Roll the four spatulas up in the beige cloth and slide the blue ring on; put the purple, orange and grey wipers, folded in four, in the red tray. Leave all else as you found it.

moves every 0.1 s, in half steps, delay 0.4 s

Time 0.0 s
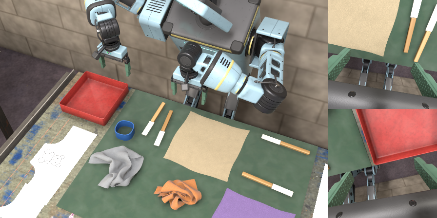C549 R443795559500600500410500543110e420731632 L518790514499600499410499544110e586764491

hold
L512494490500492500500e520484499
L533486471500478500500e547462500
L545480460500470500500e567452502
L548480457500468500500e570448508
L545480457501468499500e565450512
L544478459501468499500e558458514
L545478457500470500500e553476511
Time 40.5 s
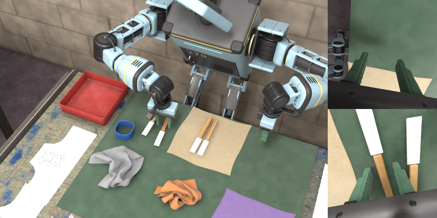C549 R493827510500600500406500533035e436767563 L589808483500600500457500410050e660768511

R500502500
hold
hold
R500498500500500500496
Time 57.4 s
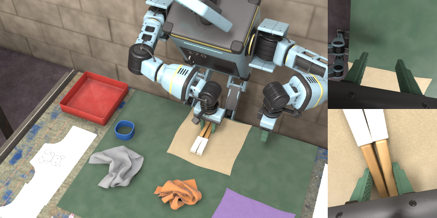C549 R538829504500600500410500543036e472767545 L589808483500600500457500410050e660768511

R500482500 L486502517500520500500
R499474499 L482504525500528500500
R499472499 L480504528500530500500
R500472500 L480504528500530500500
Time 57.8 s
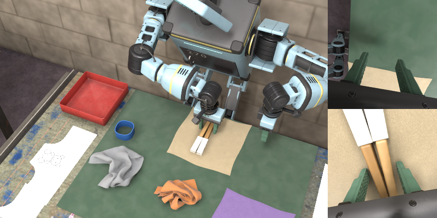C549 R538828504500600500410500543050e472767545 L589808483500600500457500410050e660768511

R500472500 L480504528501530501500
R491478495500500500497 L480504525501530501500
R475490485 L477504522500530500500
R464498477 L474502519500532500500
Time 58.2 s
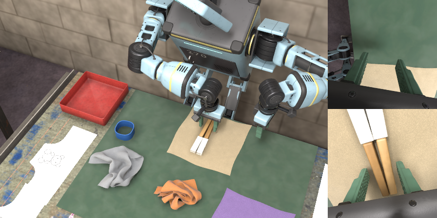C549 R538824504500600500410500543050e472765546 L586809487500600500441500419050e658768510

R460500476 L474502519500532500500
R461498477500500500495e485494505 L474504519500532500500
R462498476 L474504519501532501500e480492487
R462498476500500500497 L475502521501532501500
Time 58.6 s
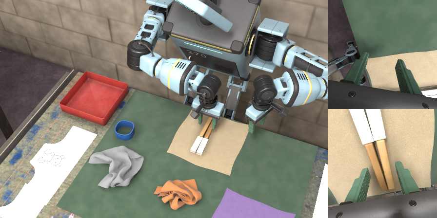C549 R535819503500600500410500543047e471763546 L581810493500600500424500436050e656768508

R462500476 L475502521500532500500
R461502477500500500497 L474504519500532500500
R461498477 L474504519500532500500
R464498477499500501497 L474504519500532500500
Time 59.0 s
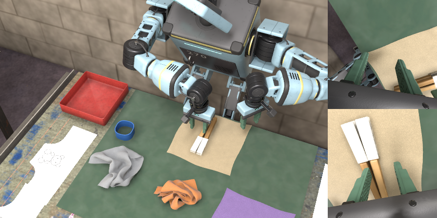C549 R527819498500600500410500543042e467762547 L575810497500600500410500457050e651767505

R462498476 L474502519501532501500
R462500476 L477502519501530501500
R462500476 L477504519500530500500
R470500483 L464506524500530500496e460492482
